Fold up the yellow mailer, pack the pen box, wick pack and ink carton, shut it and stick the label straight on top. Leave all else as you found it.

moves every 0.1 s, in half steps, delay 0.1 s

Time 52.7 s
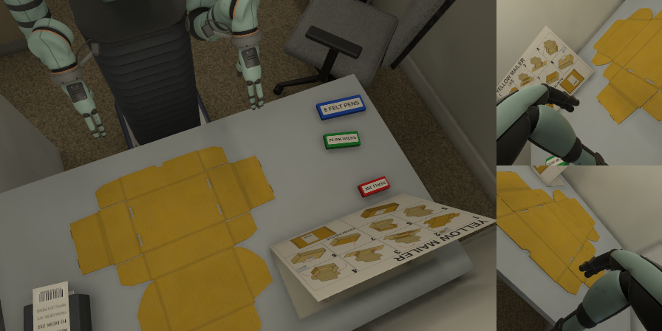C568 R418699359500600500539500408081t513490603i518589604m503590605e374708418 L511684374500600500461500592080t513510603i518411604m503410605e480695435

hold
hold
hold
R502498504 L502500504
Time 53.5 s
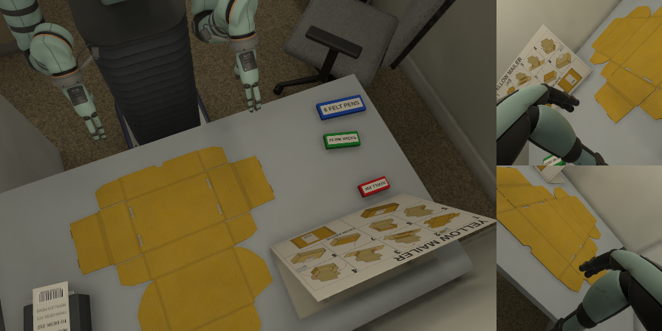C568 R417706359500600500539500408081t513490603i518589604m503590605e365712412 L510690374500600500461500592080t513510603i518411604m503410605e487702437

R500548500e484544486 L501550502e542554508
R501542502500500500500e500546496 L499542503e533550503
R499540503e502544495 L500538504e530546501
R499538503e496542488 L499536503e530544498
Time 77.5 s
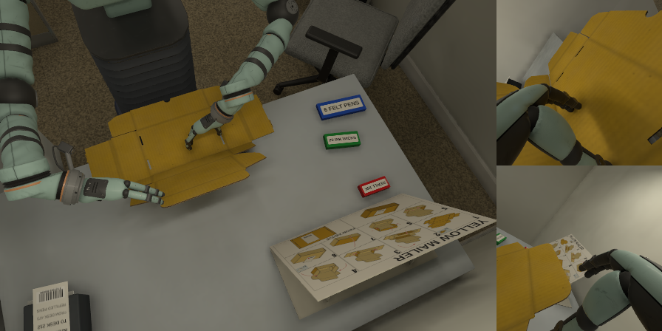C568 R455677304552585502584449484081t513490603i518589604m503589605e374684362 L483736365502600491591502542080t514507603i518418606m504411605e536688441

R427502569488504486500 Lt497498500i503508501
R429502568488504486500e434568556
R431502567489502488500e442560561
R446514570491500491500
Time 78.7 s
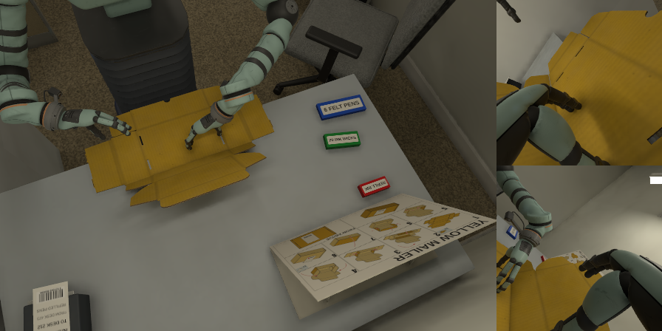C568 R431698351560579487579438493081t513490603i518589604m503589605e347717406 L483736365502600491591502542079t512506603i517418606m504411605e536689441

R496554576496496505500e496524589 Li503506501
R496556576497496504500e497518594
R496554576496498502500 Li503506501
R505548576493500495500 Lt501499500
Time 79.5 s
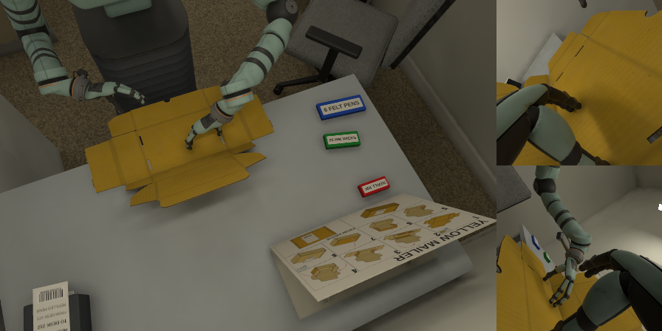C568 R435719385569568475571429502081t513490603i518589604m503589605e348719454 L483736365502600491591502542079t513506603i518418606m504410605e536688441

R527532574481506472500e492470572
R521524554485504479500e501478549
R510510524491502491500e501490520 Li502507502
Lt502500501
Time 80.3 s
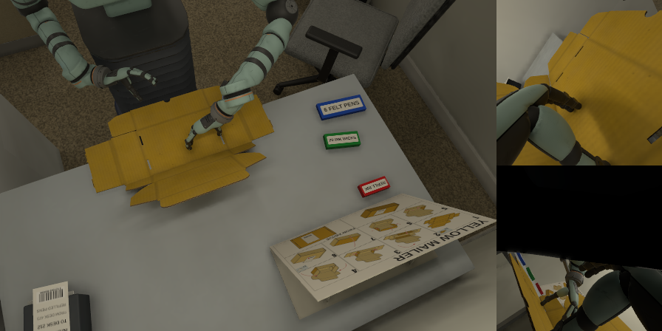C568 R440725398578551464557418508081t513490603i518589604m503589605e347714465 L483736365502600491591502542079t513506603i518418606m504410605e536688441

Li502506502
Lt502499501i502507502
hold
Li503505501
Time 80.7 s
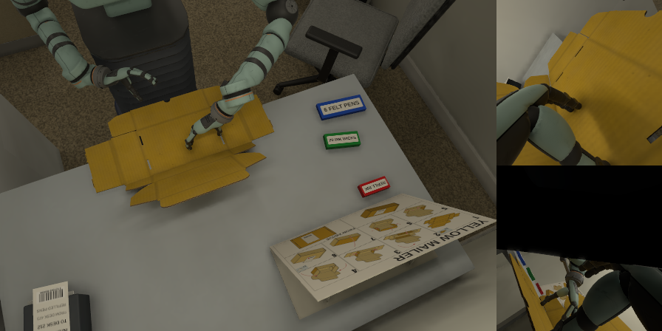C568 R440725398578551464557418508081t513490603i518589604m503589605e347714465 L483736365502600491591502542079t513506603i517418606m504410605e536688441

Lt503500500i503504500
R502508499 Li503503500
R510540502e494506485
R522566500e492514463 Li502505501
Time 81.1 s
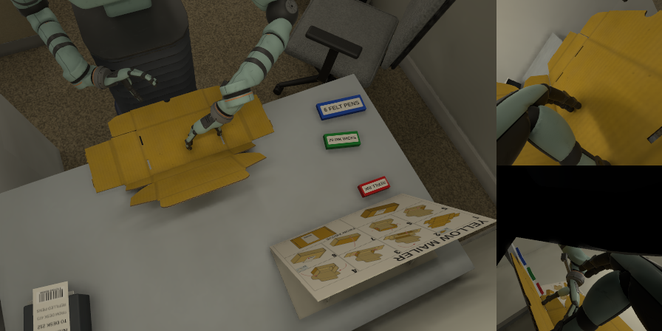C568 R441729398579551464557418509081t513490603i518589604m503589605e347715464 L483736365502600491591502542079t513506603i518417605m504410605e536688441

R534550478e496524439 Li502506502
R539514462501498502500e501526428 Li502507502
R527472475505494509500e471512422 Lt503500500i502506501
R512442492510492515500e440498405 Li502505501
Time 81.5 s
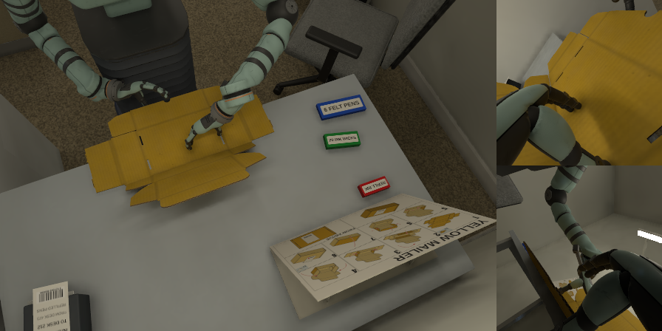C568 R448733393578553467559420509081t513489603i518589604m503589605e345719449 L483736365502600491591502542079t513506603i518418606m504410605e536688441

R506438495512486519500e441492384 Li502504501
R510450488515482520500e477498397
R514458479519482524500t497503501e514506426
R515466477519484528500t496504501
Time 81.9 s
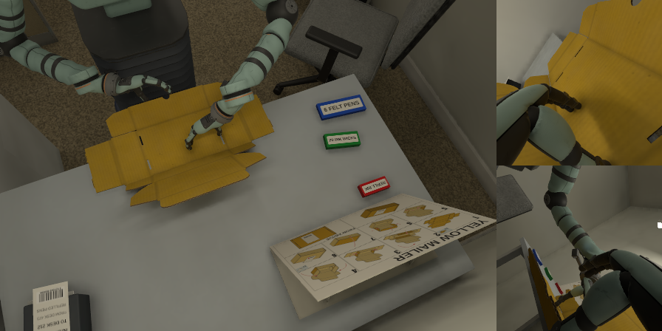C568 R450723392571568483570429507081t516486602i518589604m503589605e340719429 L483736365502600491591502542079t513506603i517418606m504410605e536689441

R514472470520488530500t495505501 Li503503500
R514478461520494530500t494505501
R514482457516498532500t494505501
R513488455513502534500t493503500 Li502505502
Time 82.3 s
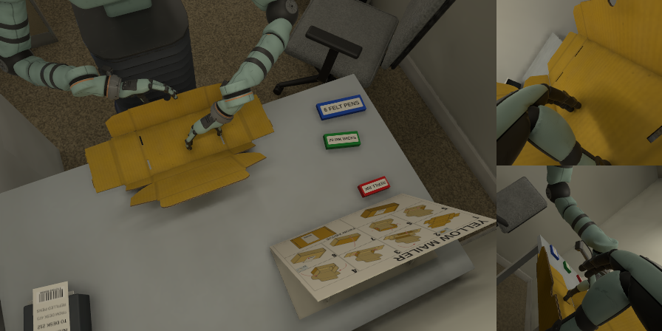C568 R453719385555584496584445502081t516491603i518589604m503589605e348719412 L483736365503600491591501542079t513506603i518417605m504410605e536688441

R512492449509508536500t493502500 Li502506502
R510498445507512535500t493500499e547484429 Li502505501
R509508439504516534500t493500499e546484440 Li502504500
R507516436503520532500 Li503503500
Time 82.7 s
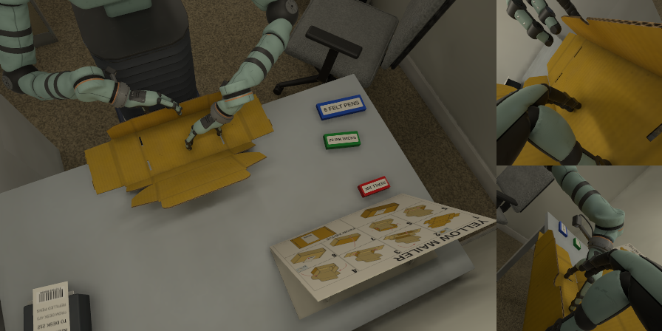C568 R455719373532595498594468491081t515493604i518589604m503589605e357716396 L483736365503600491591501542079t514506603i517417606m503410605e536688441

R506528436505522531500t492500498
R502534443505522527500t491500498 Li503504501m500501500
R501522466501512515500t493502499 Li503505501
R499504494499502503500t496503500
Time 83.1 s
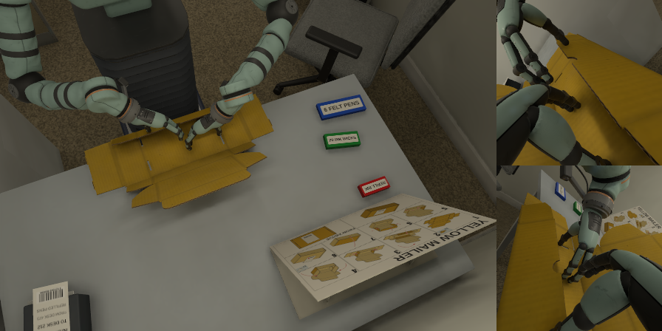C568 R456725362514599497596486476081t512491602i518589604m503589605e364713389 L483736365503600491591501542079t514506603i517417605m503410605e536688441

R497486520497490490500 Li503506502
R498474539495482482500 Li503507502
R496470549496480479500t496503500 Lt503500500
R494468550498480479500t495503500e476512528 Li503507501
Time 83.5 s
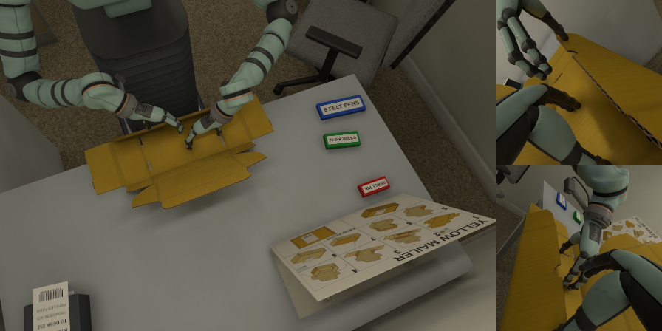C568 R455721369524597497596476486081t509494603i518589604m503589605e360714392 L483736365503600491591501542079t514506603i517417606m503411605e536688441

R494464546498482479500t498502500
R494460541498486479500t501501500
R492456538499488480500t503501500
R491458531501490484500t503499501 Li503508502
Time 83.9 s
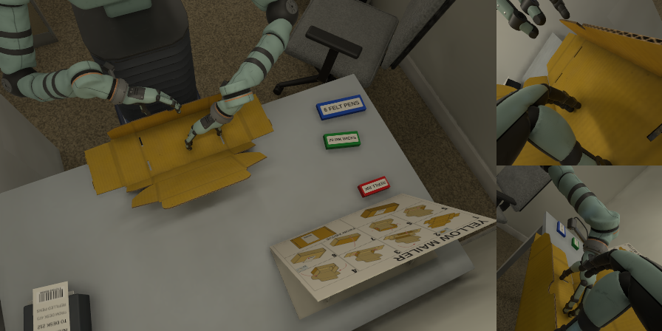C568 R454712378539592498592461496081t509495602i518589604m503589605e355716397 L483736365503600491591501542079t514506603i517417606m503411605e536688441

R496474518500494491500t504496501 Lm500499500
Rt503495501 Li503509502
hold
hold
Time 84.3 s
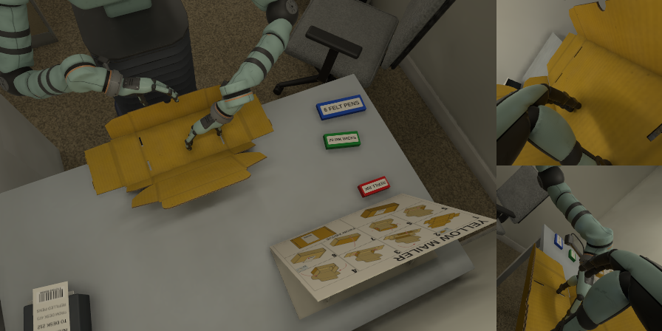C568 R454709380543590499590457499081t512490603i518589604m503589605e354715397 L483736365502600491591502542079t514506603i517417606m503410605e536688441

hold
Li503508501
hold
hold
Li502509502
Li502510502
hold
Li503509501
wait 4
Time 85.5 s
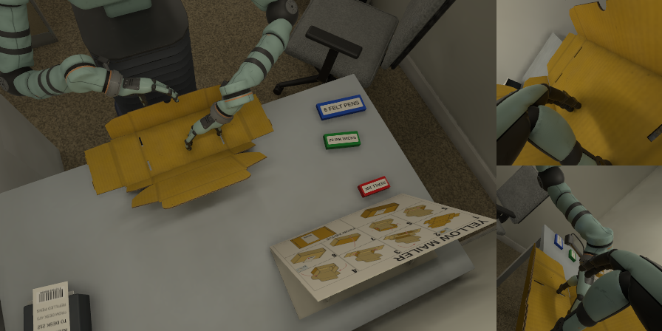C568 R454709380543590499590457499081t512490603i518589604m503589605e354715397 L483736365502600491591502542080t514506603i518417605m503410605e536688441

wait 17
Re505506506
Re519516524
Re532524540
Re539526545
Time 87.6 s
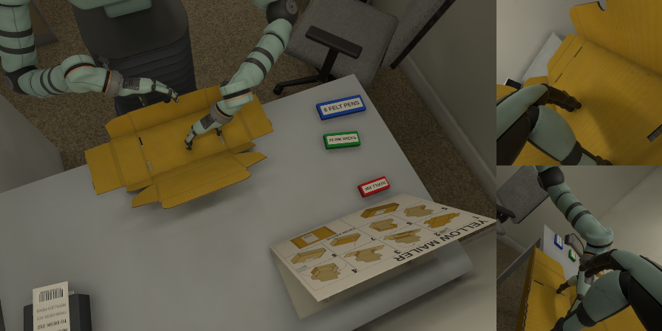C568 R454709380543590499590457499081t512490603i518589604m503589605e358718402 L483736365502600491591502542080t514506603i518417605m503410605e536688441

Re530518532
hold
hold
hold
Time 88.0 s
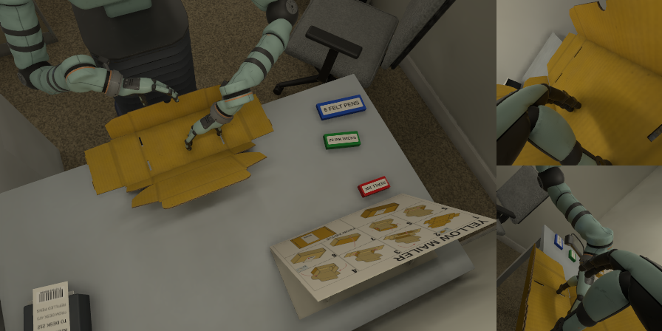C568 R454709380543590499590457499081t512490603i518589604m503589605e362721406 L483736365502600491591502542080t514506603i518417605m503410605e536688441

hold
R472506472504502507500 Li502509502
R444516443507502514500
R432518434508502516500e451474462
R432518434508504516500e457474468 Li502510502
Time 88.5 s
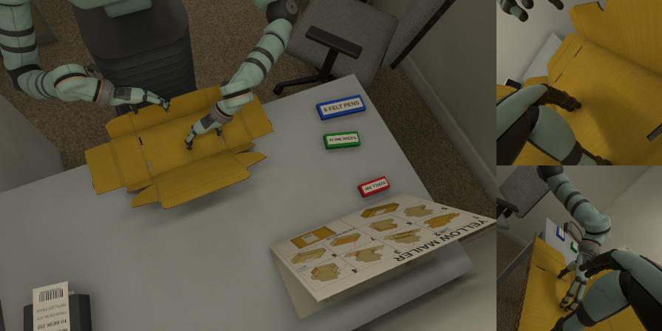C568 R444712370535594503594465496081t512490603i518589604m503589605e354717400 L483736365502600491591502542080t514506603i518417606m503410605e536688441

R434518433506504517500e458470466 Li502509502
R436518432506502517500e460468466
R436518432506502517500e466468468
R434518433506504517500e468468469 Li503508501
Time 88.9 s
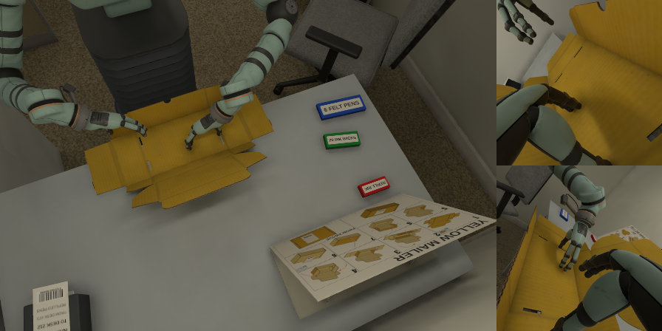C568 R429717355524597507597477492081t512490603i518589604m503589605e345710393 L483736365502600491591502542079t514506603i517418606m503410605e536688441

R435518435506504517500e473468469 Li503507501
R437518434506502517500e479466468
R441520434508502516500e490466467
R453522434513502516500e502468461
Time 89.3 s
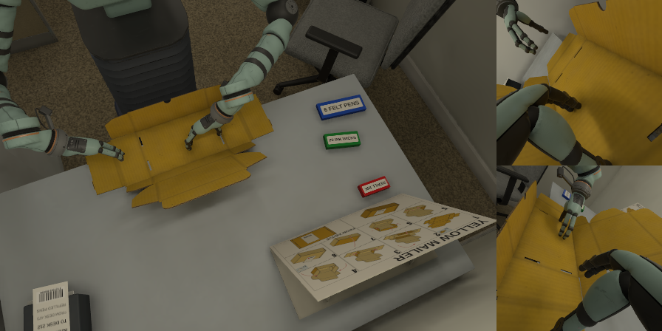C568 R415722340512598513599489490081t512490603i518589604m503589605e341703386 L483736365502600491591502542080t514506603i518417606m503410605e536688441

R482526435521500514500e531470446
R510532436528500515500
R523534436531500513500
R527534439531498513500
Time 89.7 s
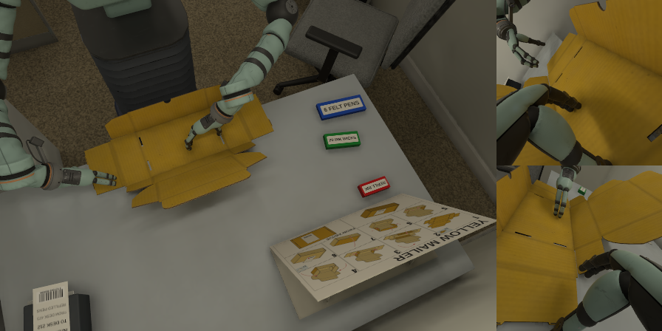C568 R414729326502594533599502489081t512490603i518589604m503589605e352695372 L483736365502600491591502542080t515506603i518418606m503410605e536688441

R531530450528498510500
R536524470521500510500
R547516500510500506500 Li502507501
R551506525
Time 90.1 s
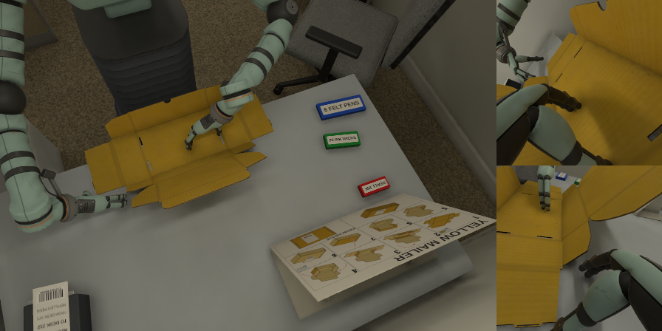C568 R422734320496587549599510491081t512490603i518589604m504589605e370687364 L483736365502600491591502542080t515506603i518417606m503410605e536688441

R527488540496500502500 Li502508501
R501474546492502502500
R492468549485502501500
R492470554480502501500i500501500
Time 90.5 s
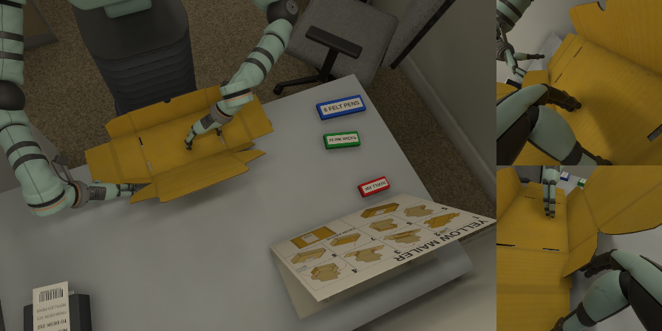C568 R424730329495590542599510489081t512490603i518589604m503589605e360693369 L483736365502600491591502542080t515506603i517417605m503410605e536688441

R499476550473502500500 Li502509502
R506482546470502498500 Lt502499500
R516486548470502498500i500499500e475532540
R526490550470502498500
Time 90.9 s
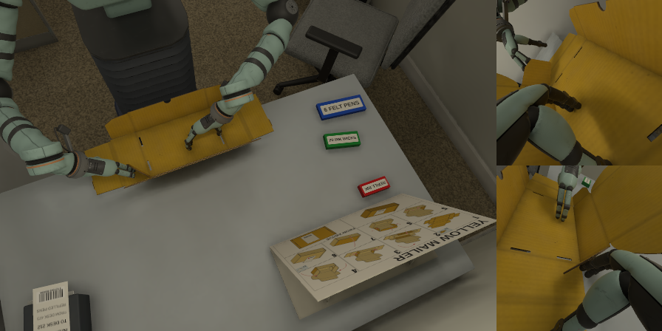C568 R425727339496598521599507485081t512490603i517589604m503589605e350699377 L483736365502600491591502542080t514506603i517417606m503410605e536688441

R537494546471502497500
R547498539475502499500
R554502526480502501500
R559508515483502502500i501500500
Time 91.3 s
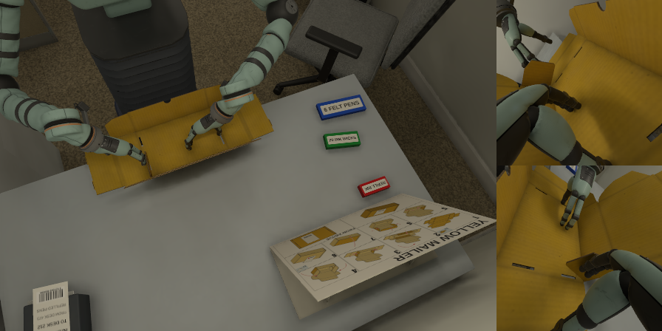C568 R434726346497600502598503482081t512490603i517588604m503589605e353705382 L483736365502600491591502542080t514506603i517417606m503410605e536688441

R557514502485500501500i501500500e551518503
R552516491487500502500i500501500m501501500e548514502
R530510493e531506500
R508498498m501502500
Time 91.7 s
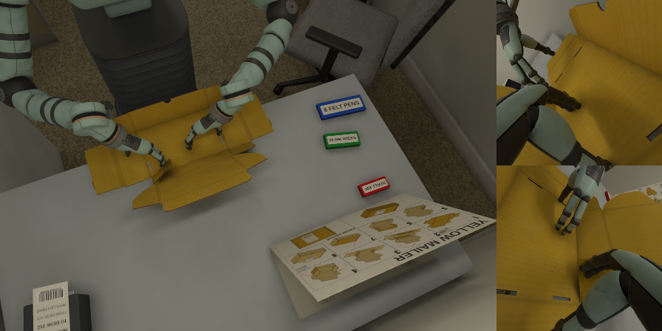C568 R445730346496600493598503481081t512490603i518590604m503589605e362708382 L483736365502600491591502542080t514506603i517417606m503410605e536688441

R490476494502500499500
R479456486505500497500
R471452483510500497500
R465456484511498499500 Li503509501
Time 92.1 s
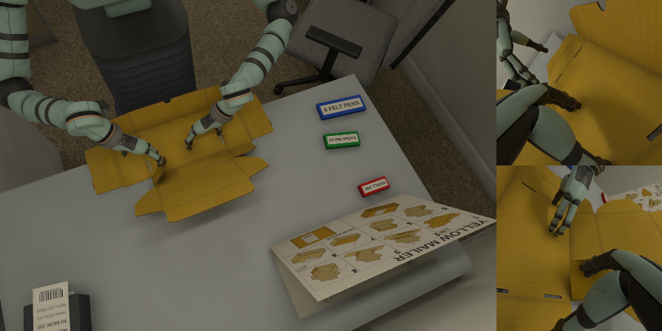C568 R441722343497600497598502481081t512490603i518589604m504590605e359704379 L483736365502600491591502542080t514506603i517417606m503410605e536688441

R462462492511498499500
R462470504508500498500m499500500 Li503509502
R461476520 Li503509502
R463482537503500501500e461500516
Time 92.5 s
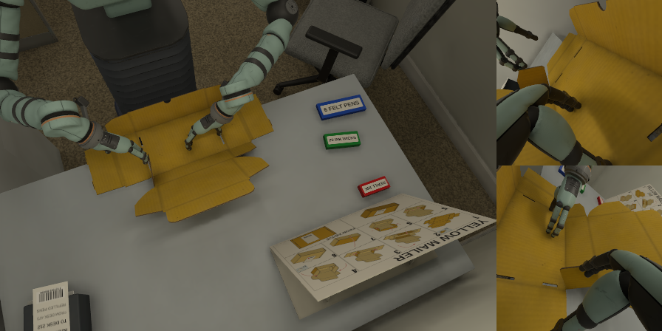C568 R432716344498600502598502482081t512490603i518589604m503590605e351700377 L483736365502600491591502542080t515506603i518417606m503410605e536688441

R463484542m500499500e463502519
R458488542500498500500
R443502534495494496500
R425518525489490492500
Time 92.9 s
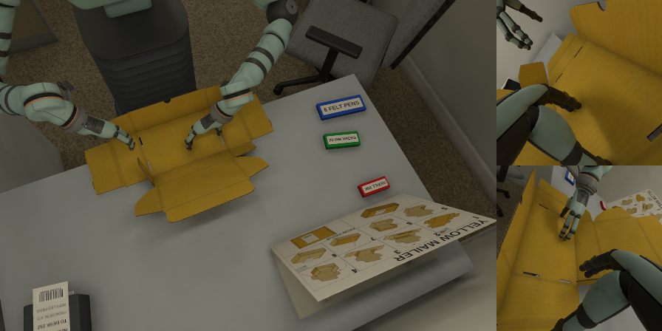C568 R422714352500600501599500484081t512490603i518589604m503590605e340700384 L483736365502600491591502542080t515506603i518417606m503410605e536688441

R416524521486488489500e432522587
R416524521486486489500e442520593 Li503508501
R426526527489488492500e454516589
R441530535493490495500
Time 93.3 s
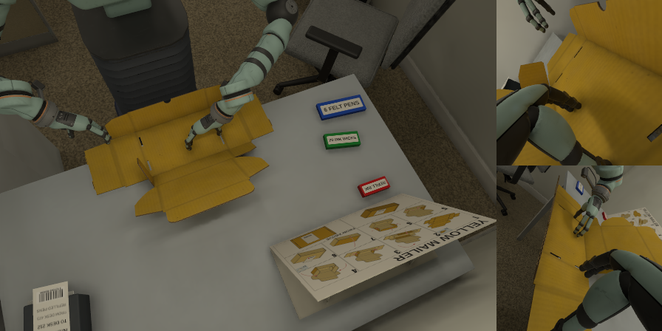C568 R406719356508599492599491493081t512490603i518589604m503589605e329704399 L483736365502600491591502542080t515506603i518417606m503410605e536689441

R459532543 Lt501499500
R469534550499496503500 Li502509502
R473534552e488508569
R477534552501498502500e495510570
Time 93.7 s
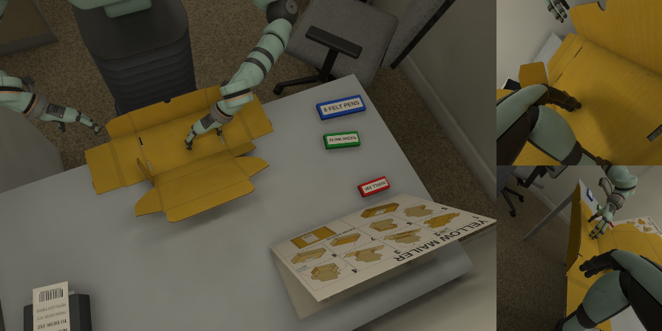C568 R396728367509599489599490497081t512490603i518589604m503589605e321707420 L483736365502600491591502542080t514506603i517417606m503410605e536689441

R498530544500502500500e509514561
R519524533500510496500
R538520526501516493500
R545518522501518493500 Li503508501
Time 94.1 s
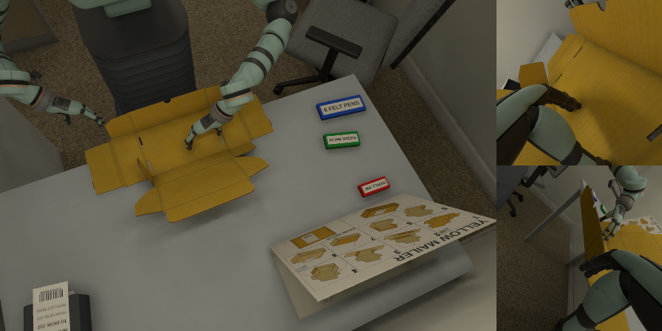C568 R399734375512599489599487491081t512490603i518589604m503589605e326711433 L483736365502600491591502542080t514506603i517418606m503410605e536688441

R531508511500512496500
R511500503
hold
hold
R514488479501508497500e518512482 Li503509502
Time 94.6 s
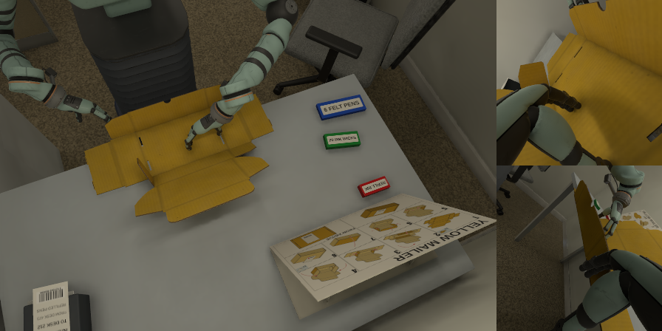C568 R403735376513598488598485485081t512490603i518589604m503589605e329713436 L483736365502600491591502542080t514506603i517417606m503410605e536688441

R528478459504512494500e527518457
R534476449507504496500e522512428
R535480450509496500500m500501500
R543480457513494504500
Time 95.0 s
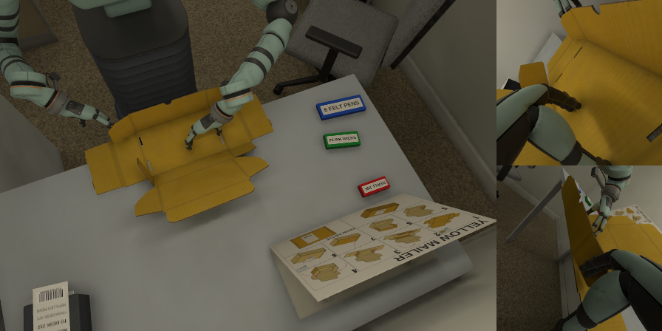C568 R409732368515599491597484481081t512490603i518589604m504589606e334716422 L483736365502600491591502542080t514506603i517417606m503410605e536689441

R552482466517492507500
R558486481519490506500m499502499
R560490498521490502500e543494431
R560496516522490500500e544500455 Li503508501
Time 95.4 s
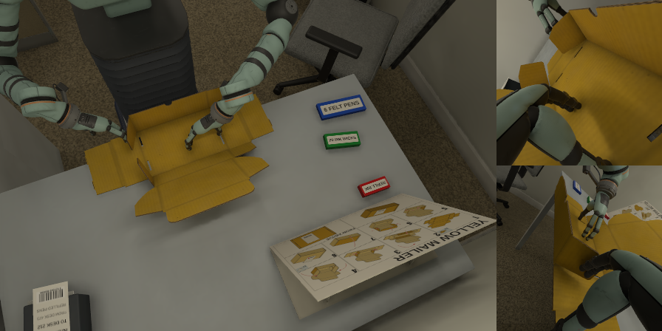C568 R420729362510599506599491486081t512490603i518588604m503590605e342714402 L483736365502600491591502542080t515506603i518418606m503410605e536689441

R554500531521490498500m500499500e538504474
R542508542519492497500m500499500
R531514547514494497500 Li502510502
R516508532508496498500
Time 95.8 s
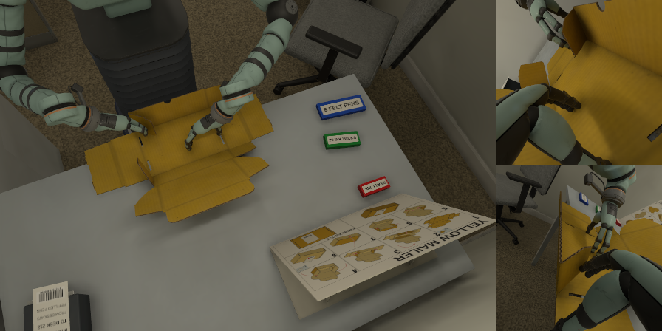C568 R431730370510597521599492491081t512490603i517589604m503590605e348715400 L483736365502600491591502542080t515506603i518417606m503410605e536689441

R502500508
R490490480496502500500 Li503509501
R478484462489506501500i501501499
R468486460485506501500i501500500
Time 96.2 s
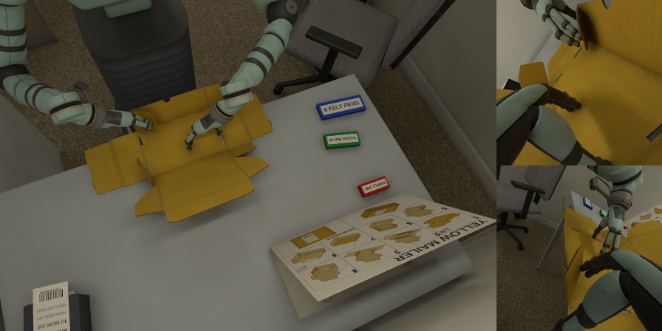C568 R431730370510597521599491491081t512490603i517590604m503590605e347714399 L483736365502600491591502542080t514506603i518417606m503410605e536689441

R458490466481508503500e477496512 Li502511502
R450494476479510502500e474502532
R447500489479510499500e467504546 Lt500499500
R450504499489514492500e470508560 Li502510502
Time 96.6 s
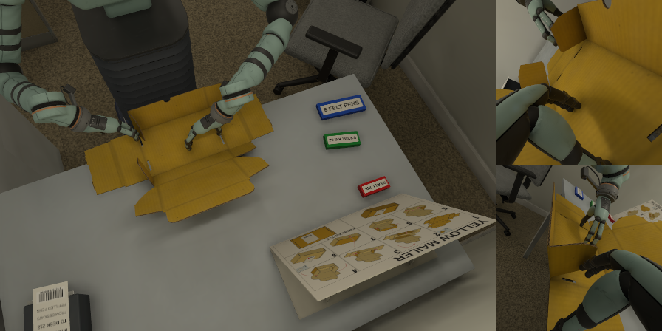C568 R421728362511599506598490486081t512490603i518590604m503590605e340714405 L483736365502600491591502542080t514506603i517417606m503410605e536688441

R455504505500518482500 Li503509502
R460504509504520478500i499499500
R462506508504522478500
R462508508503522476500 Li503508501
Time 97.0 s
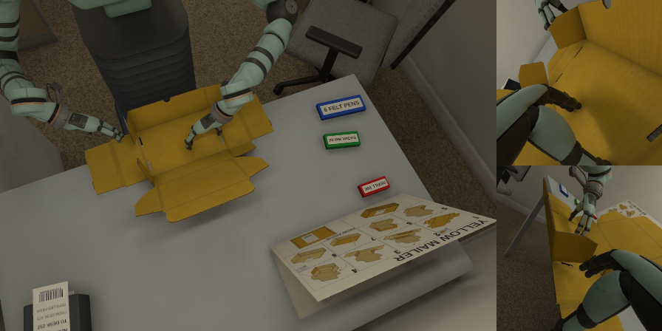C568 R411730363525597503593477472081t512490603i518589604m503590605e335716422 L483736365502600491591502542080t514506602i517418606m503410605e536688441

R464506509504520478500
R479502506504512487500 Li503507501
R492500502
R500500500 Li503508501
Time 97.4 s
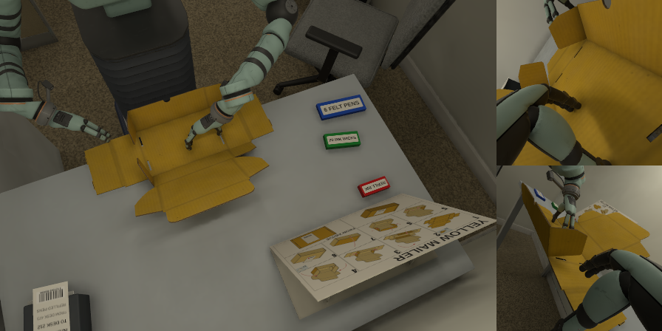C568 R405731365538592502585466461081t512490603i517589604m503590605e334716431 L483736365502600491591502542080t514506602i517417606m503410605e536689441

Li503508502
hold
hold
Li503508501
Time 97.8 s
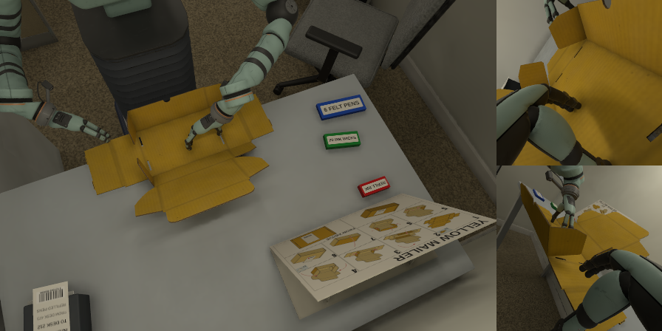C568 R406731365538593502586466461081t512490603i517589604m503590605e334716431 L483736365502600491591502542080t514506602i517417606m503410605e536688441

hold
Li503507501
hold
Li503508502
Li503509502
Li503508501
hold
